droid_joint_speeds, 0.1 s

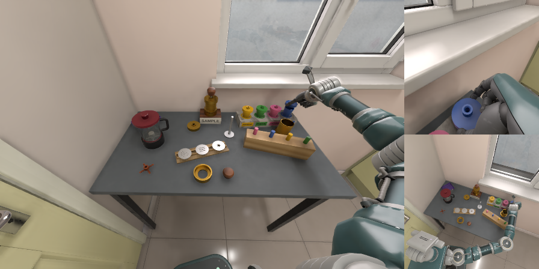R joints 89 72 -90 60 -116 47 -94, 645 -638 134, 55 16 -82, 26 -97 -2, 34, tips 15 13 124, 15 80 126, 6 44 69, -10 41 62, -21 40 56. Torso joints 613. Base. Head -13 44. Camera 134 -24 518, 70 -16 -70, -22 -97 0

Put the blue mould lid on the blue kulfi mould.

[-0.05, -0.10, -0.01, -0.14, -0.03, -0.02, 0.09, 0.79, 0.000, 0.000, 0.000, 0.000, 0.000, 0.000, 0.000, 0.000, 0.000, 0.000, 0.000, 0.000, 0.000, 0.000, 0.000, 0.000, 0.000, 0.000, 0.00, 0.00, 0.00]
